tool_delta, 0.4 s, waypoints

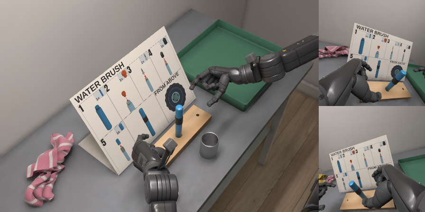R 114 832 748, -67 57 -48, -58 0 81, 47, tips 15 5 124, 15 89 126, 6 44 74, -10 41 64, -21 39 59. L -22 859 586, 40 58 71, 87 1 -49, 47, tips 15 -4 124, 15 -89 126, 6 -44 74, -10 -40 66, -22 -39 60. Camera 1008, -2 76 65, 100 2 0

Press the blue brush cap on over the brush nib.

R480499461501500500501t500500500i500500500m500500500r500500500l500500500 L503500484500500500499t500500500i500500500m500500500r500500500l500500500
